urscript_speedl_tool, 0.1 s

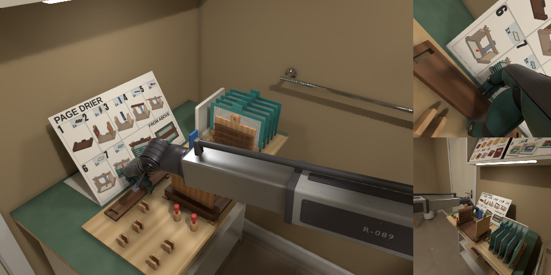R -194 665 676, 13 97 19, -83 0 56, 45, tips 15 16 122, 24 76 123, 7 76 123, -8 30 74, -16 31 65. Base. Camera 695, 1 57 82, 100 -2 0

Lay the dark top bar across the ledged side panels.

speedl(in_tool([-0.042, -0.002, -0.167, 0.00, 0.00, 0.00]), a=5)
rq_move(172)
set_thumb([0.000, 0.000, 0.000])
set_index([0.000, 0.000, 0.000])
set_middle([0.000, 0.000, 0.000])
set_ring([0.001, -0.003, -0.009])
set_little([0.000, -0.007, -0.012])
set_base([0.000, 0.000, 0.00])
